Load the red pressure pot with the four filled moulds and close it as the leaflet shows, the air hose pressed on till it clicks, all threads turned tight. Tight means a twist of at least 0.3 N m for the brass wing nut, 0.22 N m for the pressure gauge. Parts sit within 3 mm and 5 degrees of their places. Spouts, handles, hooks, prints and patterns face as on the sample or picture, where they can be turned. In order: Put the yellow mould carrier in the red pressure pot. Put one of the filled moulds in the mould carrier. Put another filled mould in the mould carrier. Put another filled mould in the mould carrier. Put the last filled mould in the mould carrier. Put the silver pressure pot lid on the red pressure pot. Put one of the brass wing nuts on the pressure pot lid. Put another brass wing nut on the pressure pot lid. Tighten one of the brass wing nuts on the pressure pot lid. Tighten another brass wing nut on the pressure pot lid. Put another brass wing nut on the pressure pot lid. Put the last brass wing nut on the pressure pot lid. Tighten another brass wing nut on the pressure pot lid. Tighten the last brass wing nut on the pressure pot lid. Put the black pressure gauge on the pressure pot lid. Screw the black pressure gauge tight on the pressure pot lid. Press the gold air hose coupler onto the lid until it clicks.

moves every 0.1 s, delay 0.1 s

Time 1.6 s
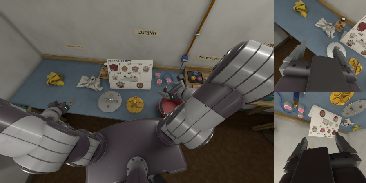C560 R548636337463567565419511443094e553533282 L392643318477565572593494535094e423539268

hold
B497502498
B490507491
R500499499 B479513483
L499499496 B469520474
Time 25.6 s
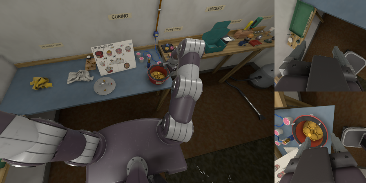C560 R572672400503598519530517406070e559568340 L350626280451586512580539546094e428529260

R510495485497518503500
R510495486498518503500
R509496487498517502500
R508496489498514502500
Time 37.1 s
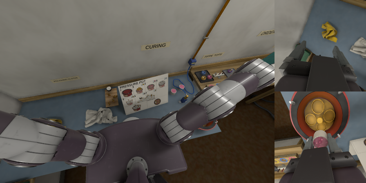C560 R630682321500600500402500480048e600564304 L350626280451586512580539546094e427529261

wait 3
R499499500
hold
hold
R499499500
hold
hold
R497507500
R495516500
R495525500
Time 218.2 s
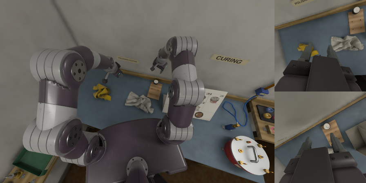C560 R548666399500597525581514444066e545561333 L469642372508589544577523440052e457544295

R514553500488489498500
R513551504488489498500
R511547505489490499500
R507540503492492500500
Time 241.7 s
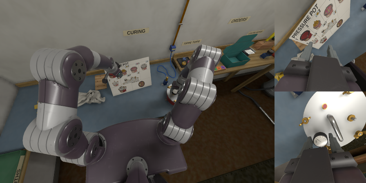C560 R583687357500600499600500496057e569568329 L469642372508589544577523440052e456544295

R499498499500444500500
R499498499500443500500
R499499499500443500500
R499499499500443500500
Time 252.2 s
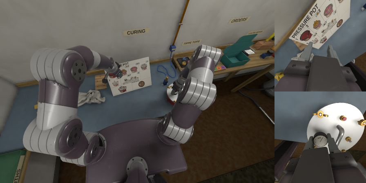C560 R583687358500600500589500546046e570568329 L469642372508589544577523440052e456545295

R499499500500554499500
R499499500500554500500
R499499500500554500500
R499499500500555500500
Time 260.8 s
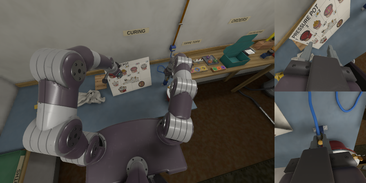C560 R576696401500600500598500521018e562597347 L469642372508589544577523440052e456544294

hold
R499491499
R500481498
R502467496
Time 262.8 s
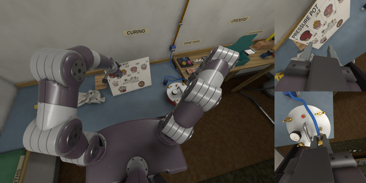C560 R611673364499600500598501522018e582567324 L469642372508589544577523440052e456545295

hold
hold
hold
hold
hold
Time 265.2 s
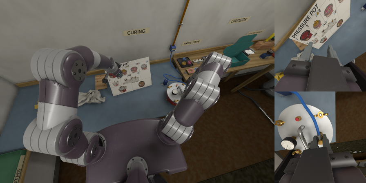C560 R612686365500600500598500522018e585576329 L470642373508589545577523440052e457545296

R499518498
R499519498
R499516498
hold
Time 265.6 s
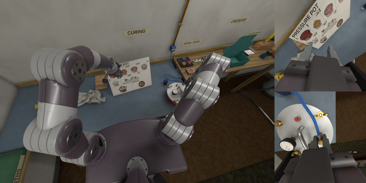C560 R612687365500600500598500522019e586578329 L470642373508589545577523440052e457545296

hold
hold
R499510498
R498505498
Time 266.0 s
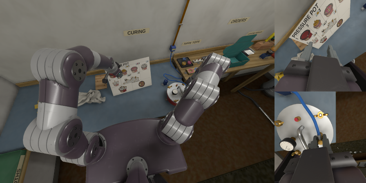C560 R612687365500600500598500522018e586578330 L470642373508589545577523440052e458545296

R498501498
R499497498
hold
hold
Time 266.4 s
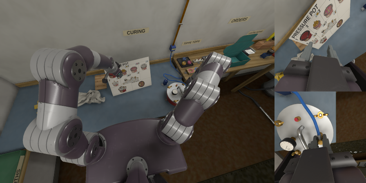C560 R611687364500600500598500522018e584576328 L469642372508589544576523440052e456545295

hold
R498496498
hold
hold
R499497498
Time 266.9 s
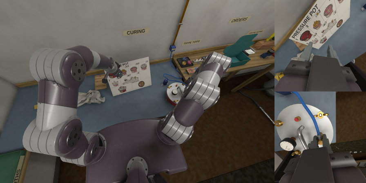C560 R611687364500600500598500522018e584576327 L469642372508589544576523440052e456544294

R499498498
hold
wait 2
R499498498500500500526
hold
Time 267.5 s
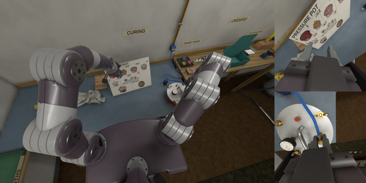C560 R611687364500600500598500522018e584576328 L469642372508589544577523440052e456544295

hold
hold
hold
hold
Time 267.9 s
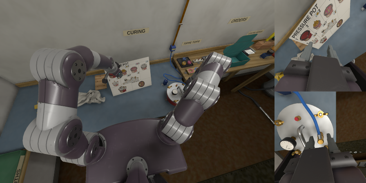C560 R611687364500600500598500522044e584576328 L469642372508589544577523440052e456544295

R499492499
R499482499
R500467498502501499500 L499499498
R502456496504503497500
R508452490507506494500
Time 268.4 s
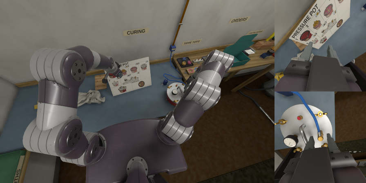C560 R611680364501600501598499521044e583571325 L469642372508589544577523440052e456544295

R515453482510508492500
R521456475511508491500
R523459471511508491500
R523464471510508490500
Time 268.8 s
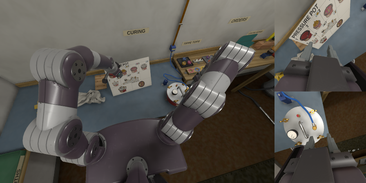C560 R617661358512598514598486511044e578555313 L469642372508589544577523440052e456544295

R522468472509508490500
R518474475506507492500
R514479480504505494500
R510485486503503495500
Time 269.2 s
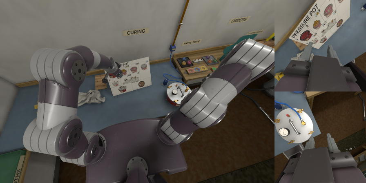C560 R625648347527593524596473498044e574545300 L469642372508589544577523440052e456545295

R506491492502502497500
R503495495
hold
hold
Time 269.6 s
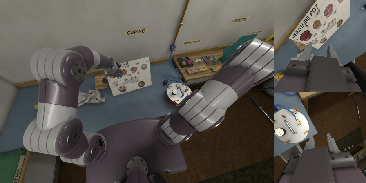C560 R629644343532591526595469494044e572543297 L469642372508589544576523440052e456545295

hold
hold
hold
R498500499
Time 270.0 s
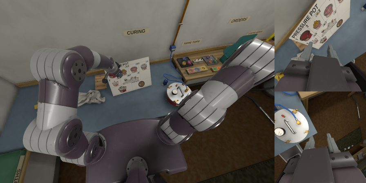C560 R629644343532591526595469494044e572543297 L469642372508589544577523440052e456545295

hold
hold
R499498498
hold
hold
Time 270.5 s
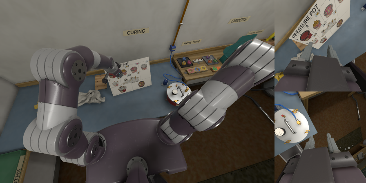C560 R628644343532591526595469494044e572543297 L469642372508589544576523440052e456545295

hold
hold
hold
R499499499
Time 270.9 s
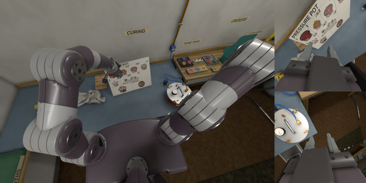C560 R629644343532591526595469494044e572543297 L469642372508589544577523440052e456545295

hold
hold
hold
hold
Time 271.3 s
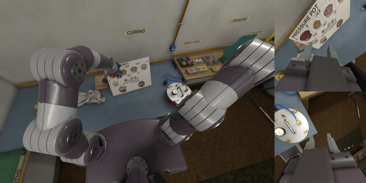C560 R628644343532591526595469494044e572543297 L469642372508589544577523440052e456545295

done
